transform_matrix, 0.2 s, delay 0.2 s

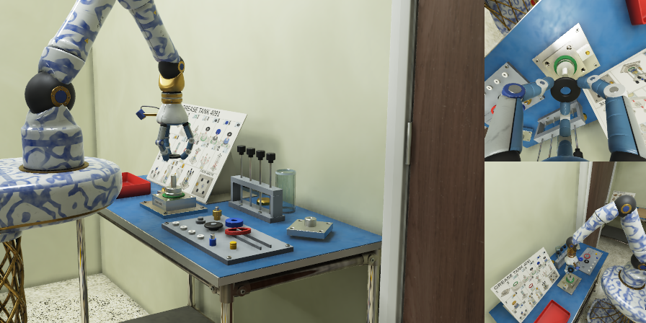R 437 149 152, 0 1 -100, 90 44 0, 42, tips 0 -28 147, 25 15 147, -26 15 146. Base. Camera -327 -1491 472, 51 84 -19, 85 -52 0
matrix: -0.441 0.897 -0.005 0.437 0.897 0.441 0.009 0.149 0.011 0.000 -1.000 0.152; gripper: 0.042; thumb: 0.000 -0.028 0.147; index: 0.025 0.015 0.147; middle: -0.026 0.015 0.146
base: 0.000 0.000 0.000

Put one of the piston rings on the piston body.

matrix: -0.441 0.897 -0.005 0.438 0.897 0.441 0.010 0.148 0.011 0.000 -1.000 0.133; gripper: 0.027; thumb: 0.000 -0.020 0.144; index: 0.014 0.008 0.142; middle: -0.015 0.008 0.142
